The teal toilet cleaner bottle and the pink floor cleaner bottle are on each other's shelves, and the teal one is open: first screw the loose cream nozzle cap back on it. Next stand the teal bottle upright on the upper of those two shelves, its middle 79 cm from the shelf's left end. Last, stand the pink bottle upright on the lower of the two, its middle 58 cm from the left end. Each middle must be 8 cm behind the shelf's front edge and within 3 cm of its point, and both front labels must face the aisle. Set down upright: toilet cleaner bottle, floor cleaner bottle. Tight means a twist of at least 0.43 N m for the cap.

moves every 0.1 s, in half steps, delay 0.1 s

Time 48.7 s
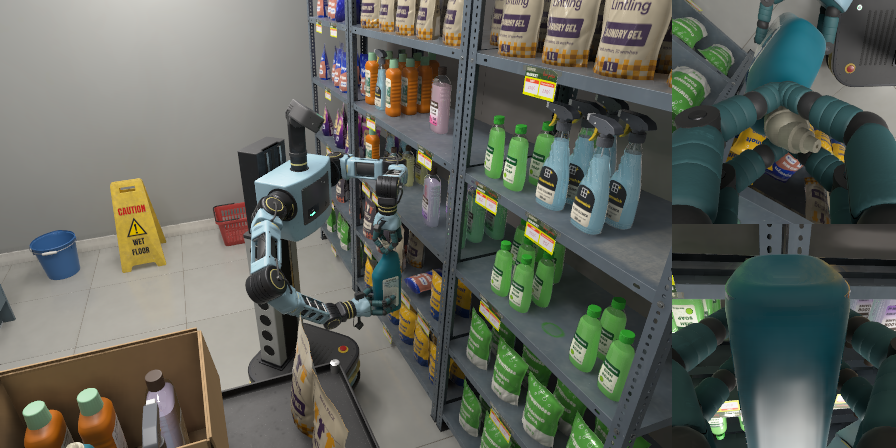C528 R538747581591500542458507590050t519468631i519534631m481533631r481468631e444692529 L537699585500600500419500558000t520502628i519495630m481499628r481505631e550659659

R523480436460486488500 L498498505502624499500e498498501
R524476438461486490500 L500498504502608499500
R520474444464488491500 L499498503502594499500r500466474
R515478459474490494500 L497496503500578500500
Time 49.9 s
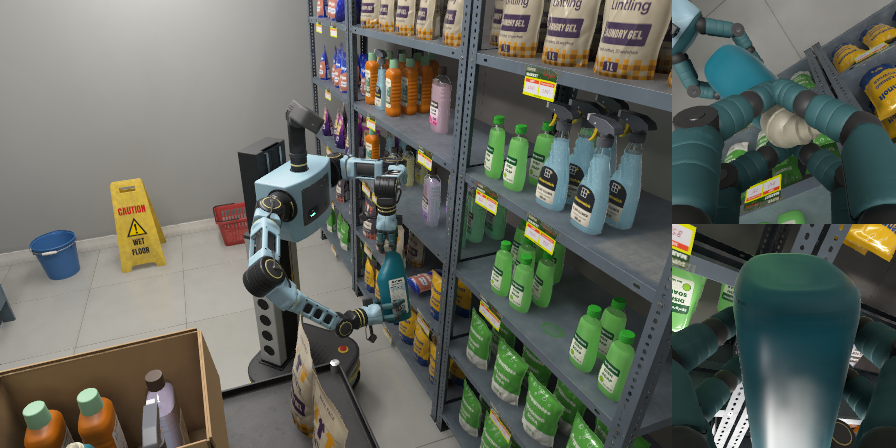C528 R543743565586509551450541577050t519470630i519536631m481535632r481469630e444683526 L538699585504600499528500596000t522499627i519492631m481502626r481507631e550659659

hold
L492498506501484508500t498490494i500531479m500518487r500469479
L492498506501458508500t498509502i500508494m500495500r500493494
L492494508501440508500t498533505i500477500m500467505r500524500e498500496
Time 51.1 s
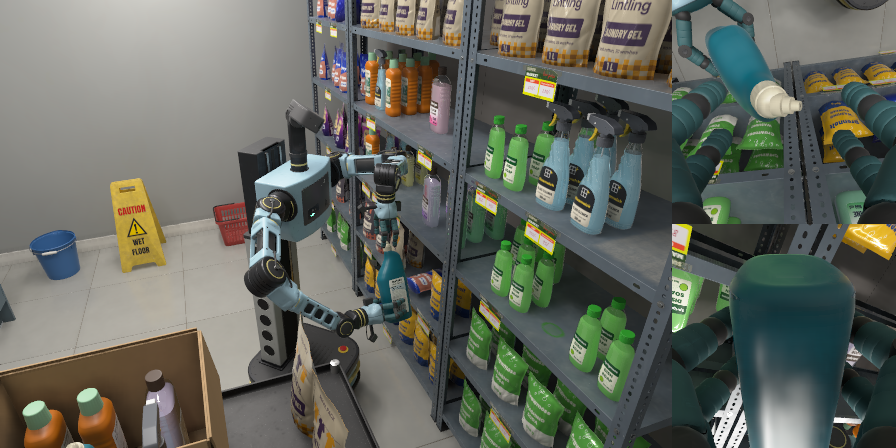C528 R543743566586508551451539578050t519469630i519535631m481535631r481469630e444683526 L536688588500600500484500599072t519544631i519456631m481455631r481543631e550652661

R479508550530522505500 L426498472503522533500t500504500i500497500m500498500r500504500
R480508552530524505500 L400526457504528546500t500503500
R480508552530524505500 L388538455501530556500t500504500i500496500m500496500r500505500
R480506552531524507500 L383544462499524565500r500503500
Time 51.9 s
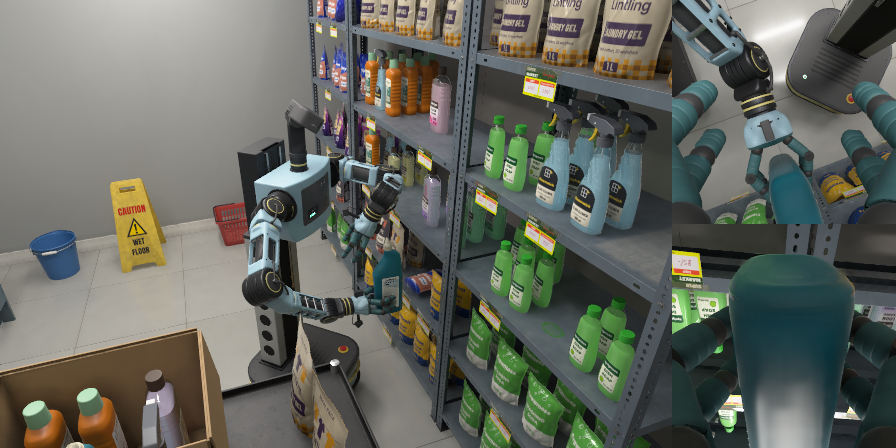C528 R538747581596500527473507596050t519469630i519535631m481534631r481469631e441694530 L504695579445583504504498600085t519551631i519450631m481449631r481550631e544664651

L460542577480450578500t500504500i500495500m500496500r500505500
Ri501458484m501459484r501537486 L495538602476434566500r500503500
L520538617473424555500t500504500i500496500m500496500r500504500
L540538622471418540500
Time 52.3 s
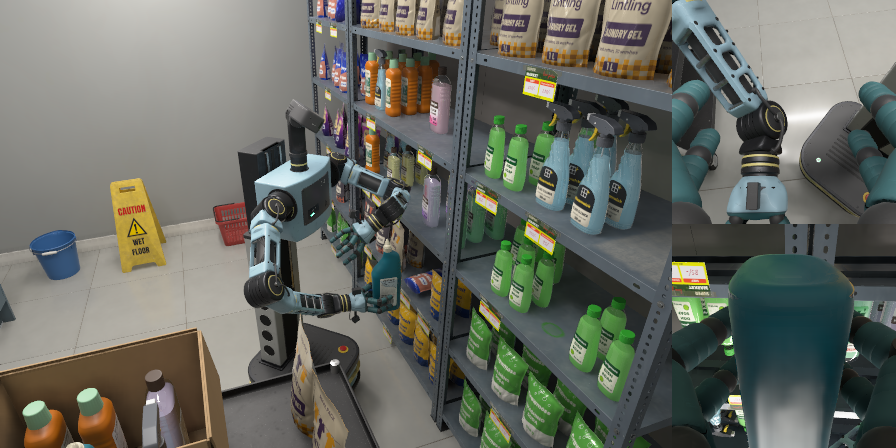C528 R537747584598500522478500598050t519469630i519535631m481534631r481468631e442698531 L498702589419553475474507596095t519555631i519445631m481445631r481555631e555687672

L554542619469414530500t500504500i500496500m500496500r500504500
R499496503 L564546608466412523500m500497500e434526759
L569554593466412516500t500504500i500496500m500496500r500504500
L573560571464410513500m500497500
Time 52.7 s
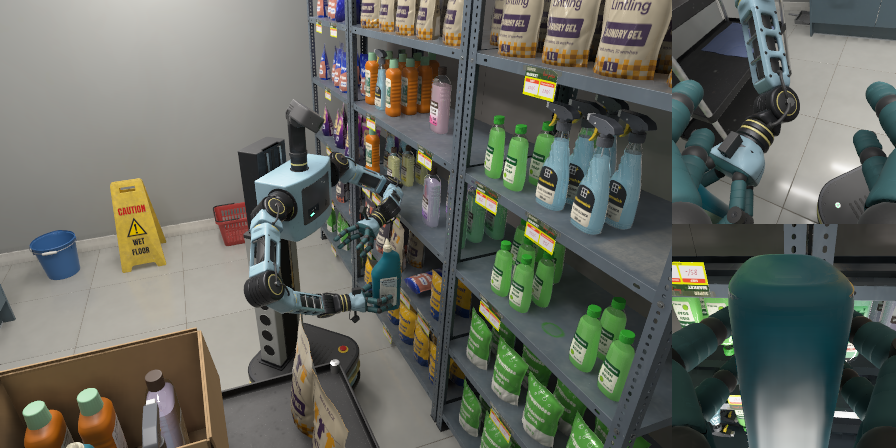C528 R537747584598500522478500598050t519469630i519535631m481534631r481468631e442698531 L508708606435531430431514571103t519560631i519441631m481441631r481559631e552701715

L576566548466410512500t500504500i500496500m500496500r500504500
L573568524470412512500t500502500m500497500
Ri501458484m501459483r501537486 L566570503476416516500t500503500i500496500m500496500r500504500
L557566487481422521500
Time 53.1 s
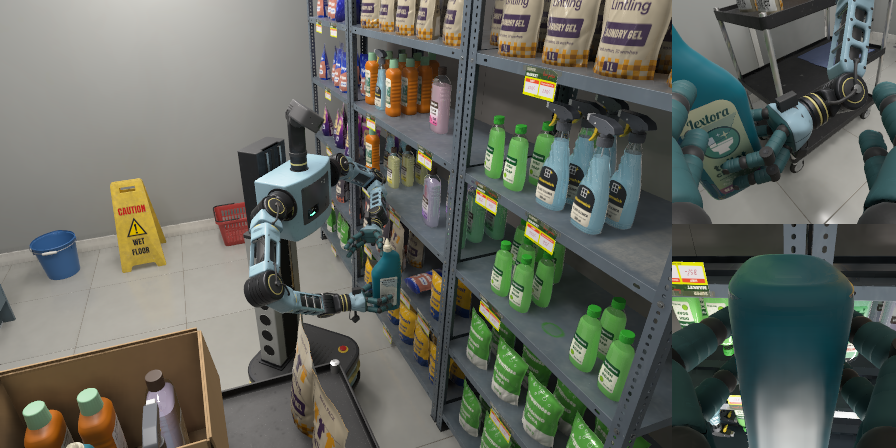C528 R537747584598500522478500598050t519469630i519535631m481534631r481468631e442698531 L521718612475511404405517526111t519564631i519436631m481437631r481564631e536702740

L549558477484430524500t500502500
Rt499524493i501458484m501460484r501537486 L540548477486440523500e390588470
L530538479489452520500e404572466
L518524486493468514500e431546475
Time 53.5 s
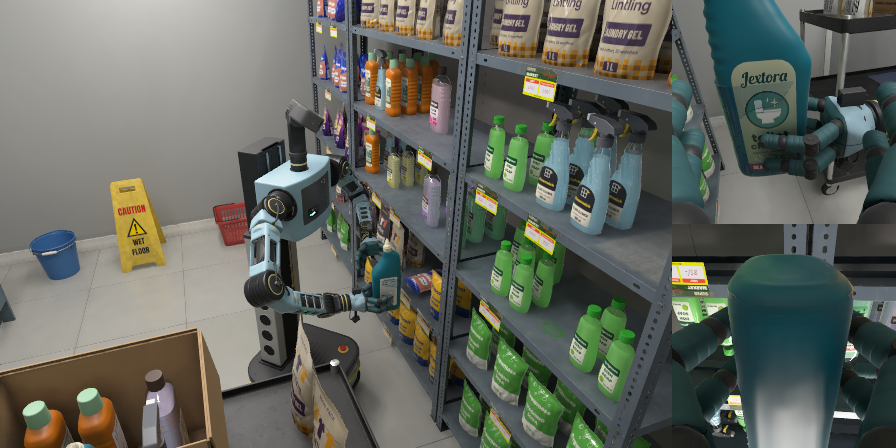C528 R537747584598500522478500598050t519469630i519535631m481534631r481468631e442698531 L530727608511501401401505489112t519566631i519434631m481434631r481566631e519717739

Le465522484
hold
L499500503500496500500
hold
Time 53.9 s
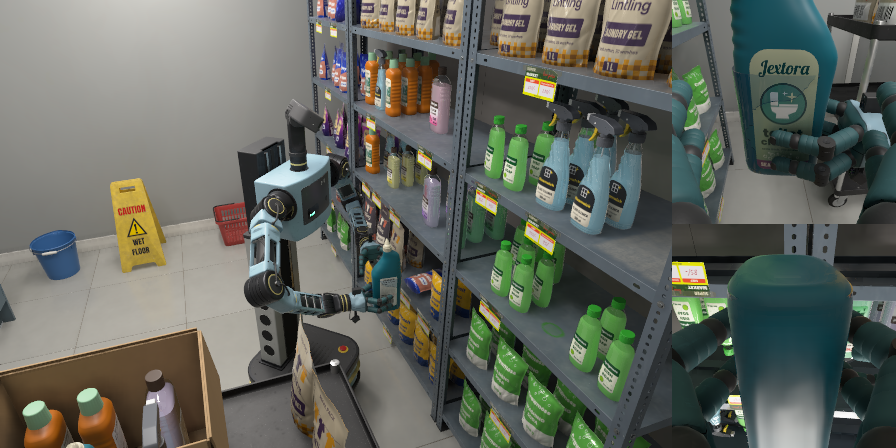C528 R537747584598500522478500598050t518468630i519535631m481534631r481468631e442698532 L532729606521500402402500479112t519566631i519434631m481434631r481566631e511722736

hold
hold
L508500466500504500500
L515502433500506500500
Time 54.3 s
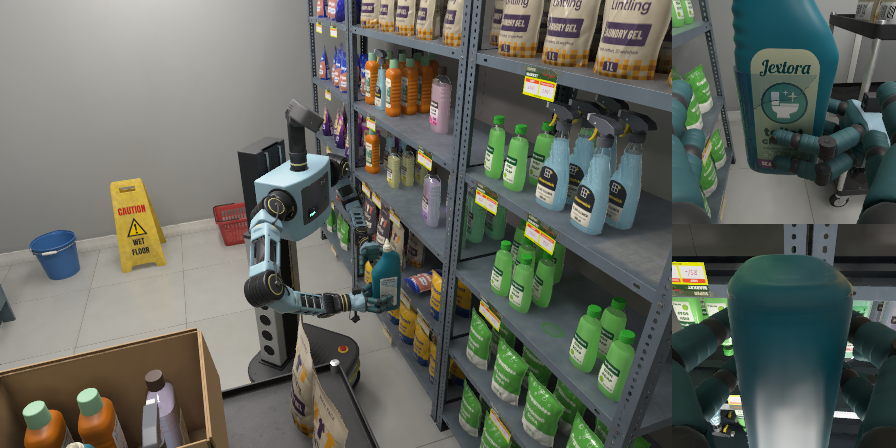C528 R537747584598500522478500598050t518468630i519535631m481534631r481468631e442698532 L532729606522500403403500478112t519566631i519434631m481434631r481566631e511722736

L522502411
L521502409502504499500
L517500415
L514498423
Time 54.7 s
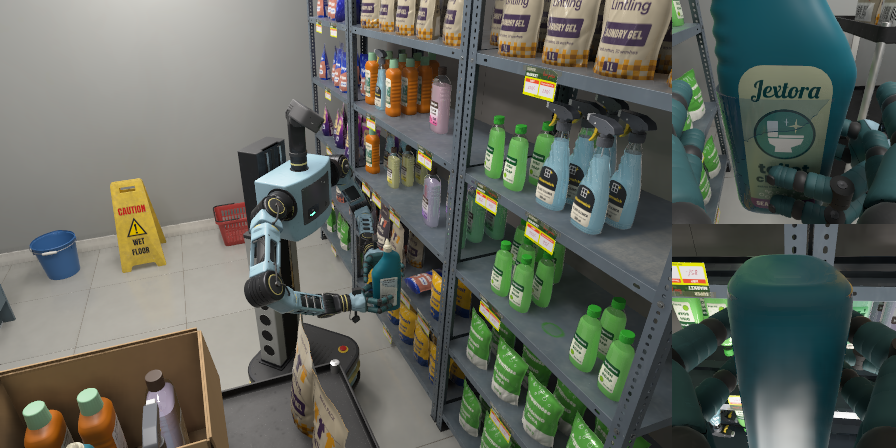C528 R537747584598500522478500598050t518468630i519535631m481534631r481468631e442698532 L536729592520499402402500480112t519566631i519434631m481434631r481566631e521725724

L508498447
hold
L501500491
Lt500494500i500505500m500505500r500495500
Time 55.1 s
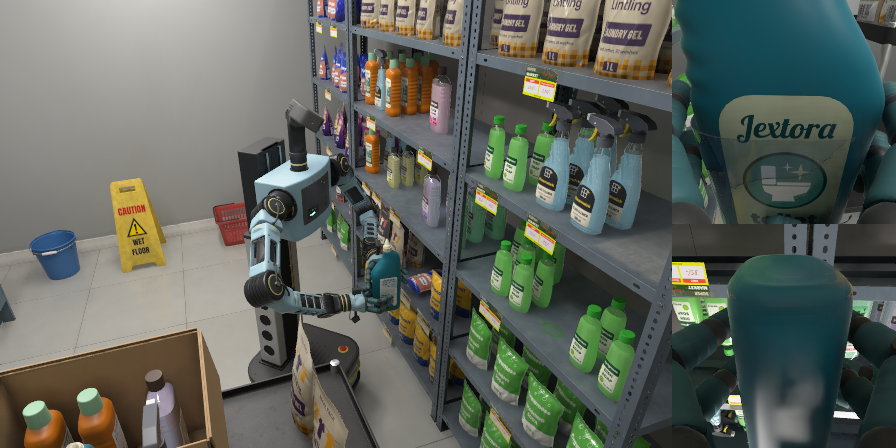C528 R537747584598500522478500598050t518468630i519535631m481534631r481468631e442698532 L537729583519500402402500481112t519566631i519434631m481434631r481566631e527725714

hold
hold
Lt500496502i500507503m500507503r500493503
Lt500490504i500517505m500517505r500483505
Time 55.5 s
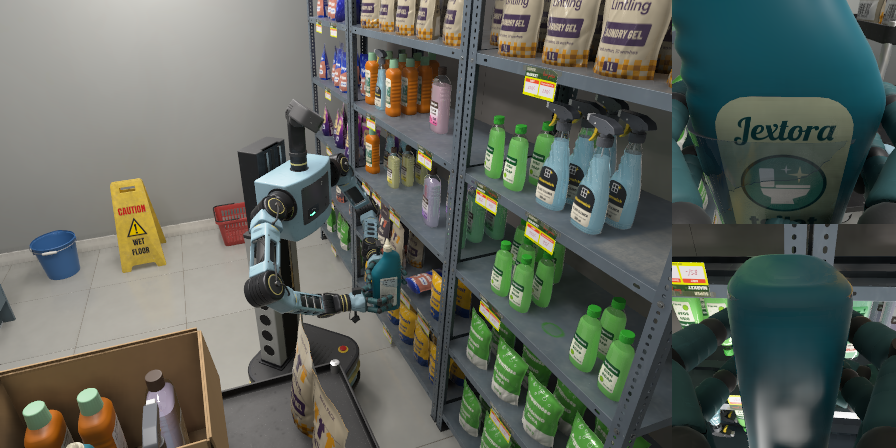C528 R537747584598500522478500598050t518468630i519535631m481534631r481468631e442698532 L537729583519500402402500481106t519561631i519439631m481439631r481561631e528725714

L499498503t500480504i500531504m500531504r500468504
R497496503i501459484m501459483r501537486 Lt500471503i500543501m500543501r500457501
Lm500542500
Lt500474502i500542500r500459500
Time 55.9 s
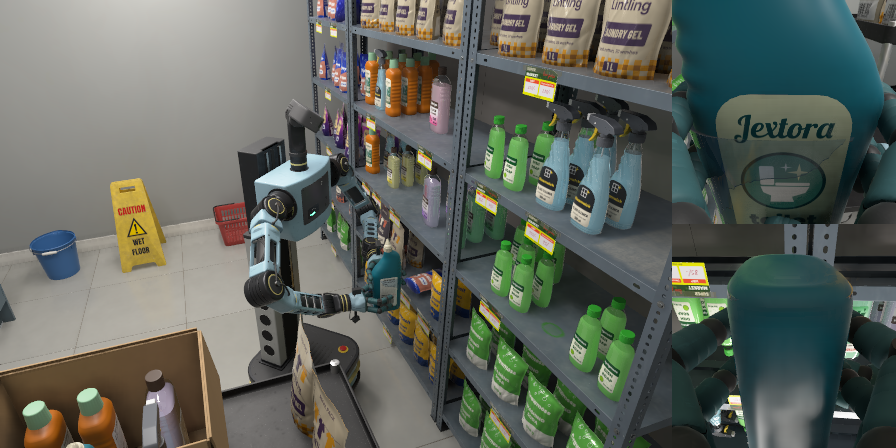C528 R537747584598500522478499598050t518468630i519534631m481534631r481468631e442698532 L537729583519500402402500481099t519557633i519443633m481443633r481556633e528725714

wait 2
Rt500513498i500478495m500478495r500520496
Rt500501500i500501500m500499500r500499500
Rt500498500i500502500m500502500r500498500
Rt500496500i500504500m500504500r500497500
Rt500490500i500510500m500510500r500490500
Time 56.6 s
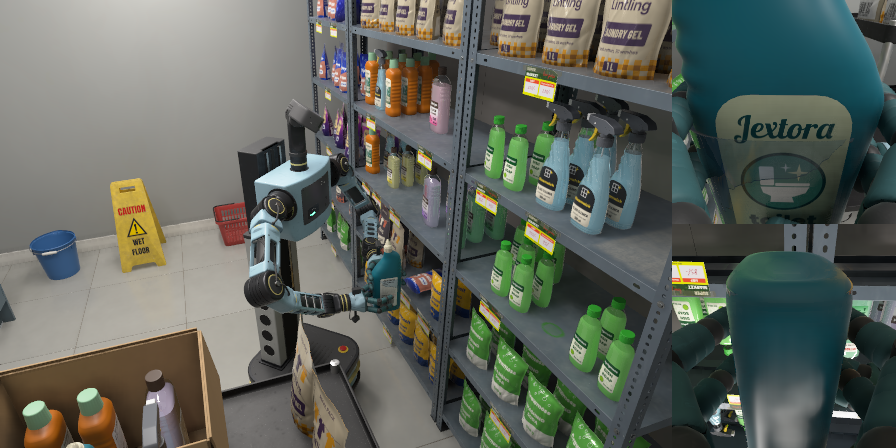C528 R537747584598500522478500598055t518466631i519537631m481536631r481465631e442698532 L537730583520501402402500480098t519557632i519443633m481443633r481556633e528725714

Rt500486500i500512500m500512500r500486500
R498500501t500491500i500507500m500508500r500490500
Rm500503500r500496500
hold
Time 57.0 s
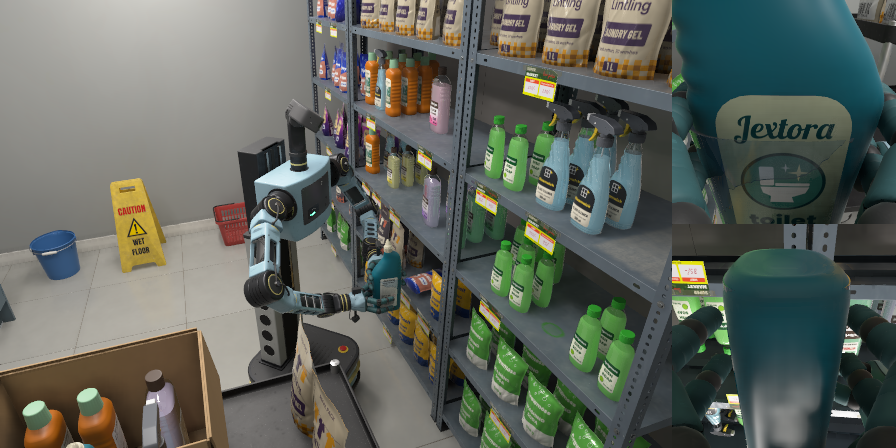C528 R537747584598500522478500598077t518453631i519546631m481546631r481454631e442698531 L537730583519500402402500481098t519557632i519443633m481443633r481556633e528725714

hold
R484498498t500497501i500503500m500503500r500497500
R458498493
R434498486t500495500i500506500m500506500r500494500
R418496484t500496500
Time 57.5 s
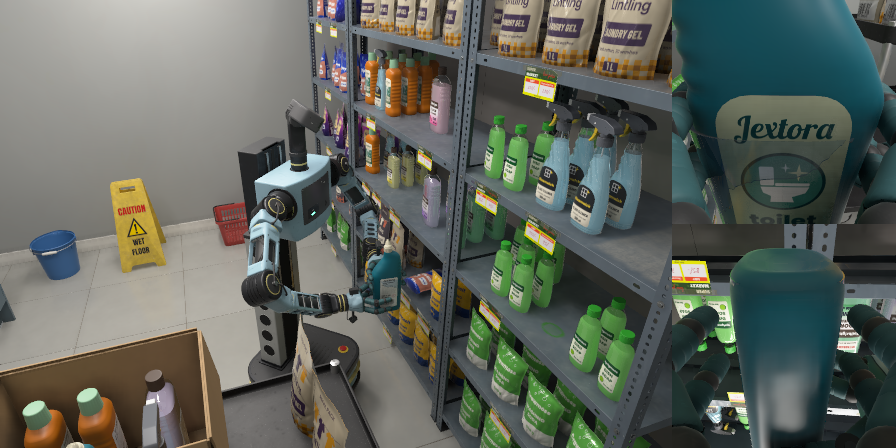C528 R533747583598500522478500598082t518451631i519548631m481548631r481452631e440697531 L537730583519500402402500481098t519557632i519443633m481443633r481556633e527725714

R410490481m500504500r500496500 L499486503500492500500
R404478482 L500470506500476500500e496506491
R398468479 L510450513500462500500e493508488
R394458479 L523434523500454500500e492508486
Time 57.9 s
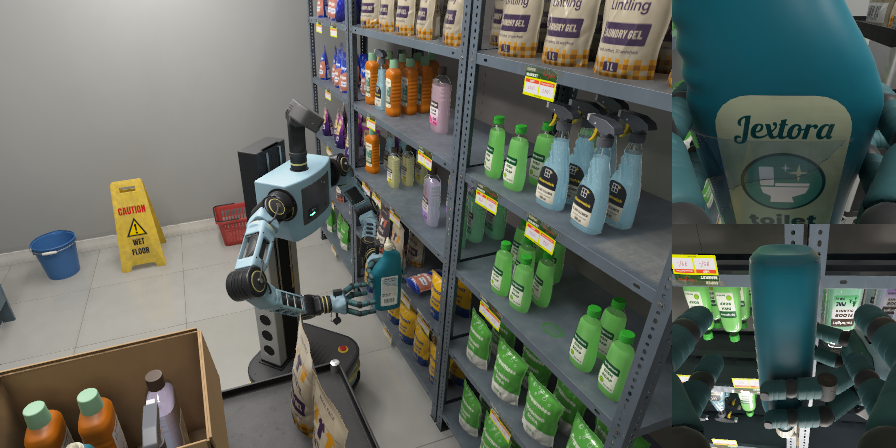C528 R519745580598501522478500598089t518447631i519552631m481552631r481447631e430691530 L538727583526500404404500474098t519557632i519443633m481443633r481556633e527726713

R411462483 L538418534500452500500
R444474491 L551406544500450500500
L560396551498450501500
R492494501 L562392556498450501500
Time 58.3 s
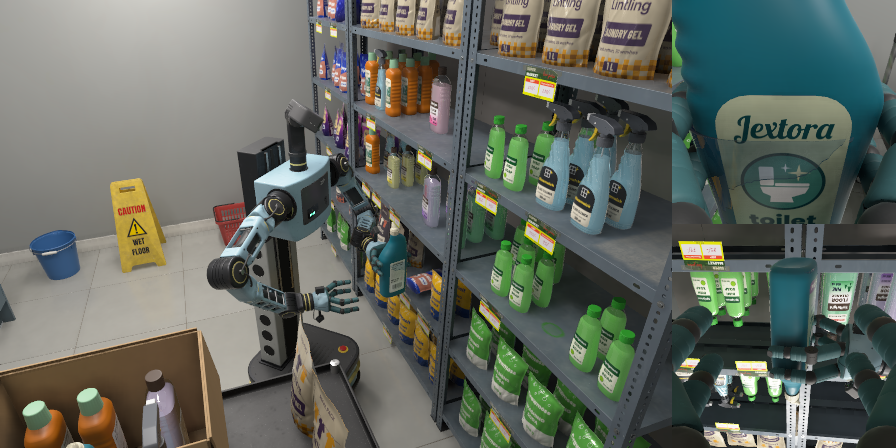C528 R506740577598500521479500598089t518447631i519552631m481553631r481447631e418682530 L545714589551500414414500449098t519557632i519443633m481443633r481556633e527726712

L561388559500452500500
L557384563500454500500
L553380565500454500500
L547380567498456501500
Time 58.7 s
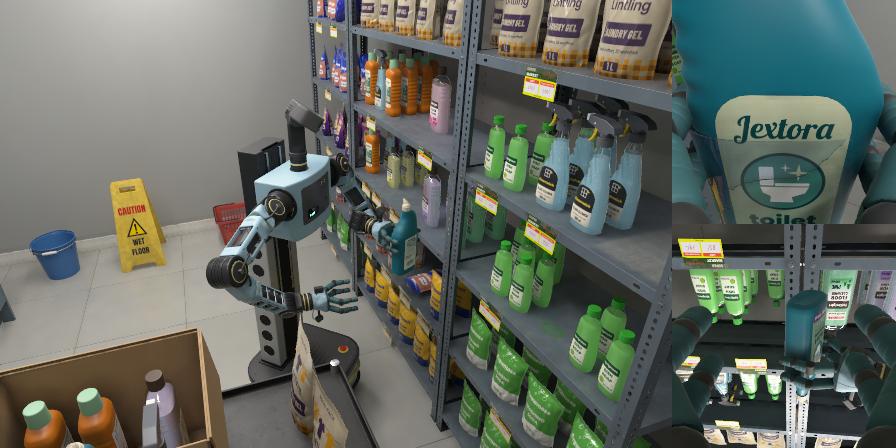C528 R505740577598500522478500598089t518447631i519552631m481553631r481447631e417681530 L555697598572500430430500428098t519557632i519443633m481443633r481556633e528727707

L544378569497456499500
L538378571499456498500
L534376572499456498500
L528376573498456501500e530468401
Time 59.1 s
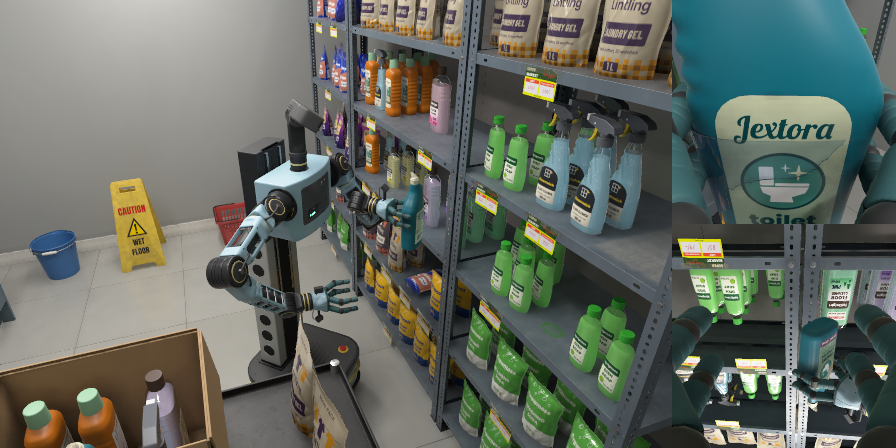C528 R505740577598500522478500598089t518447631i519552631m481553631r481447631e417681530 L563678609586500449449500414098t519557632i519443633m481443633r481556633e530726697

L522374573498456501500e521464389
L515374574498456501500e498464375
L511374573498456501500e476464363
L505376576498458501500e476452369
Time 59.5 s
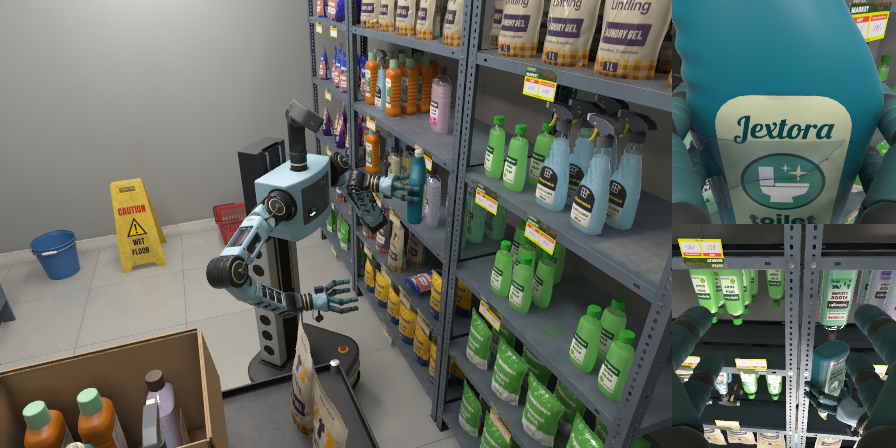C528 R505740577598500522478500598089t518447631i519552631m481553631r481447631e418681530 L568658621596500471471500404098t519557632i519443633m481443633r481556633e533721680

L502376577500458500500e497430384
L498378579500458500500e521410405
L496378580500458500500e537396422
L492378581497458499500
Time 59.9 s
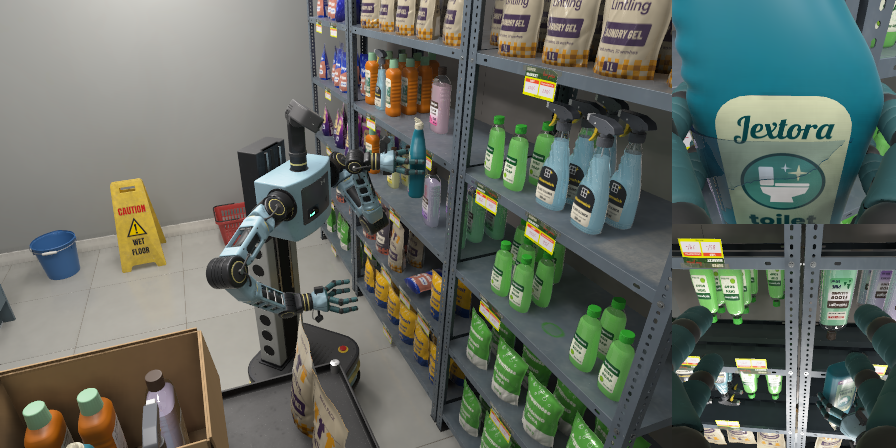C528 R505740577598500522478500598089t518447631i519552631m481553631r481447631e418681530 L569639634600500494494501400098t519557632i519443633m481443633r481556633e531711660

L491378584497458499500
L490380586497460499500
L494384591499462498500
L499388596499464498500e539392495
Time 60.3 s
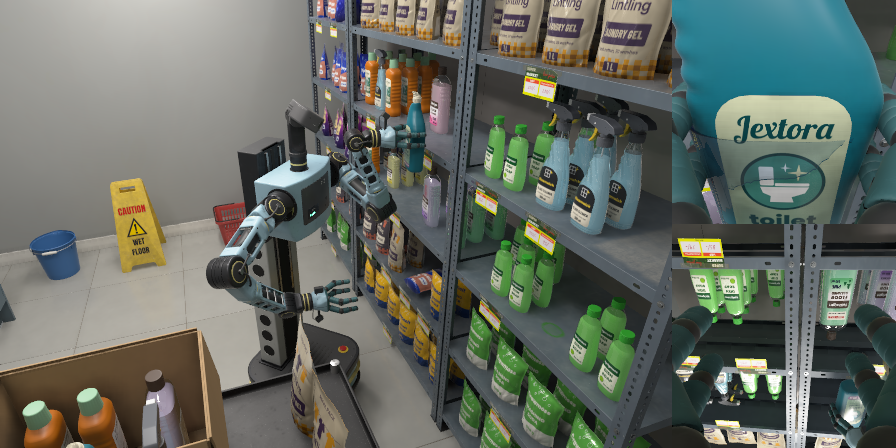C528 R505740577598500522478500598089t518447631i519552631m481553631r481447631e417681530 L568620647599501517517500401098t519557632i519443633m481443633r481556633e537693651

L516404602499468498500e542412513
L539424605499476498500e545440529
L546448591499484498500
L533470560
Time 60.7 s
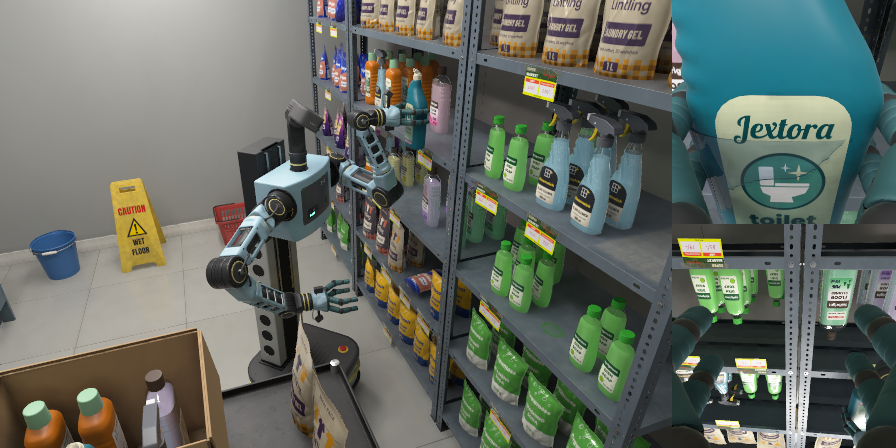C528 R505740577598500522478500598089t518447631i519552631m481553631r481447631e417681530 L572606663594501533533500406098t519557632i519443633m481443633r481556633e544677652

hold
L502492510
hold
hold
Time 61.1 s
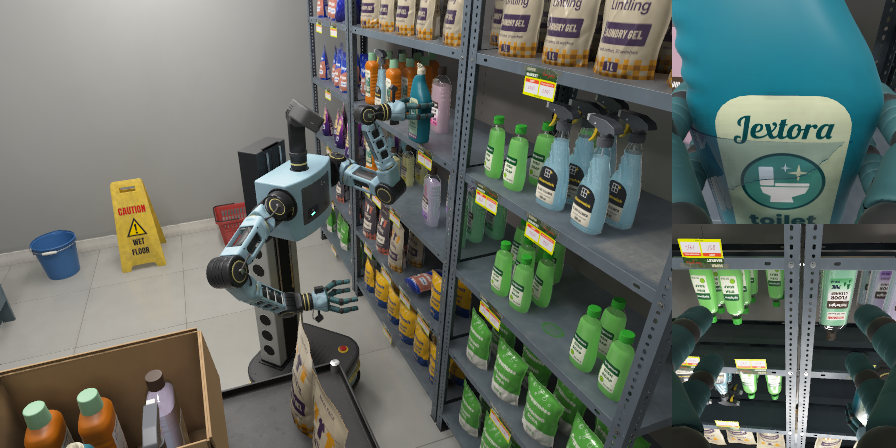C528 R505740577598500522478500598089t518447631i519552631m481553631r481447631e417681530 L575603669594500535535499406098t519557632i519443633m481443633r481556633e546675654

L527500513500502500500
L557504522
L579506530500504500500
L587508533500506500500
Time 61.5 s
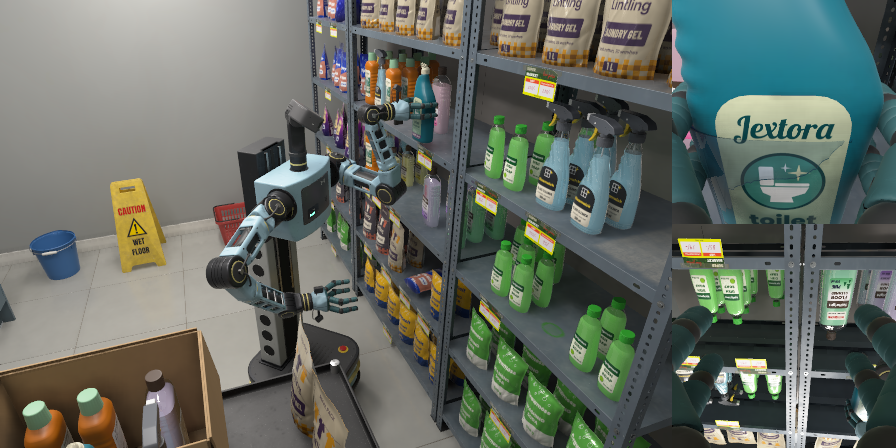C528 R505740577598500522478500598089t518447631i519552631m481553631r481447631e417681530 L581604670594500534534499406098t519557632i519443633m481443633r481556633e547677655

L587508533502506499500
L580510532502506499500
L560516525
L535522516
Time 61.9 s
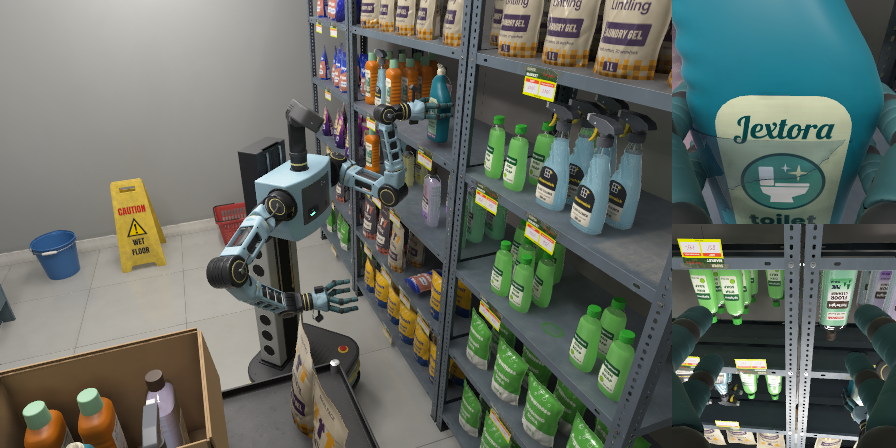C528 R505740577598500522478500598089t518447631i519552631m481553631r481447631e417681530 L595606675595500532532500405098t519557632i519443633m481443633r481556633e549681659

L515522509
L503518503
L499508503
hold
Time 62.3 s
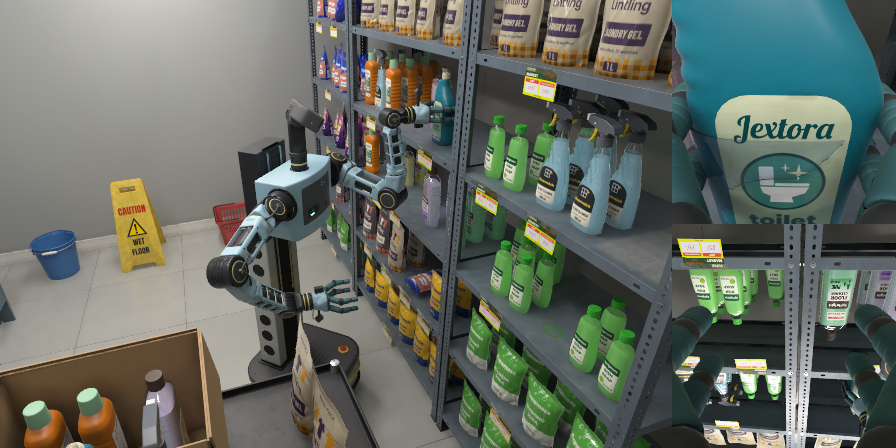C528 R505740577598500522478500598089t518447631i519552631m481553631r481447631e417681530 L598609676595499531531500405098t519557632i519443633m481443633r481556633e549685661

hold
hold
L500502504498500501500
hold
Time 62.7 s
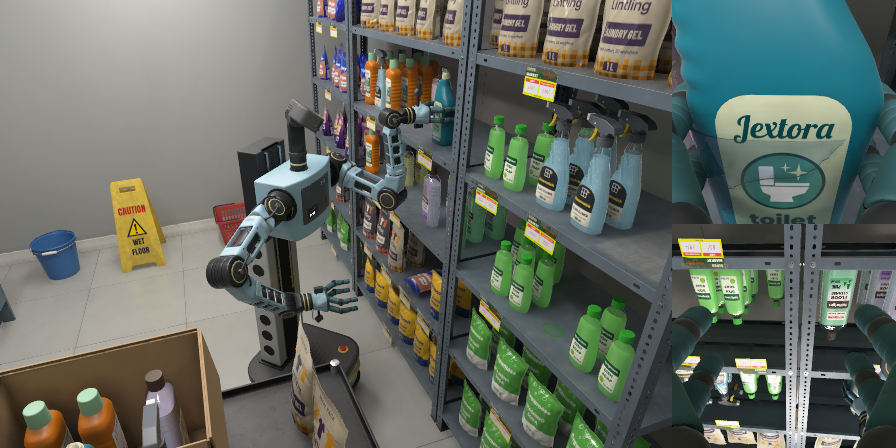C528 R505740577598500522478500598089t518447631i519552631m481553631r481447631e418681530 L598609676595499531531501405098t519557632i519443633m481443633r481556633e549686661

L500504504t500487503i500521503m500521503r500480503
Lt500499500i500500501m500501500r500501500
Lt500502500i500498500m500498500r500502500
Lt500502500i500498500m500498500r500502500
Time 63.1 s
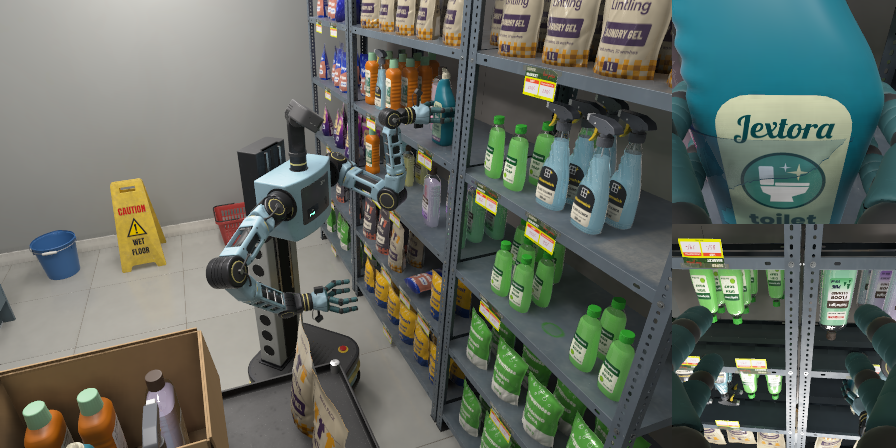C528 R505740577598500522478500598089t518447631i519552631m481553631r481447631e418681530 L598610676595499531531500405102t519559632i519440633m481441633r481558633e549686661

hold
Li500501501m500501501r500500501
L489500500t500499501r500499501
L472498494
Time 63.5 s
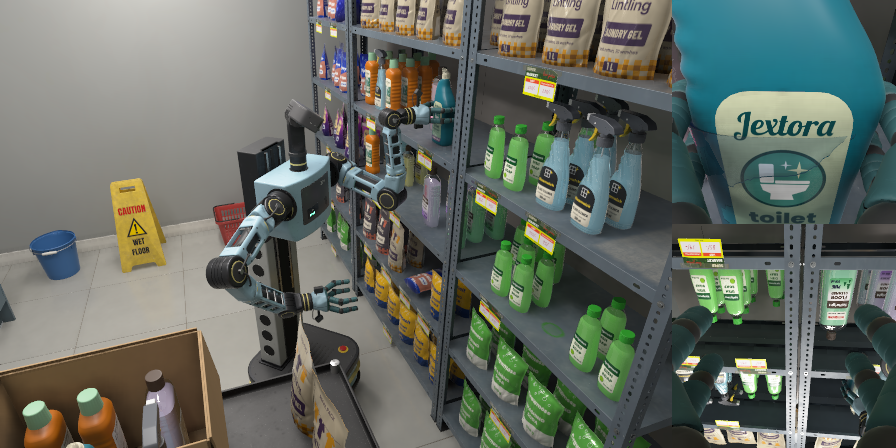C528 R505740577598500522478500598089t518447631i519552631m481553631r481447631e418681530 L598610676595500531531500405107t519561632i519438633m481439633r481561633e549686661

L452496489i500502501m500502501r500498501
L437492485m500501501e495488487
L427490481t500502499i500499499m500499499r500501499e492484482
L421490476t500504499i500497498m500496498r500504498e492478480
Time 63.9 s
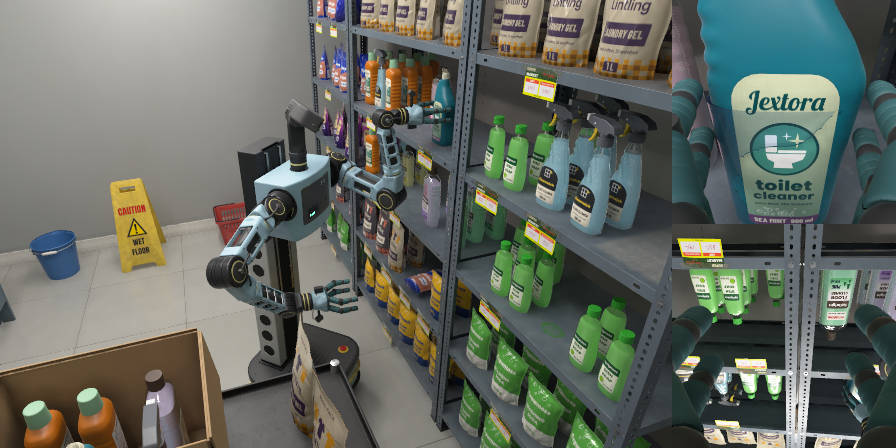C528 R505740577598500522478500598089t518447631i519552631m481553631r481447631e417681530 L591609674595499531531500405104t519560633i519440634m481440634r481559634e548685659

L420496494499500498500i500496498m500496498r500505498
L423504528498498490500t500503499i500496498m500496498
L433508567i500497499m500497499r500503499e497506497
L448508599497500499500e504486498
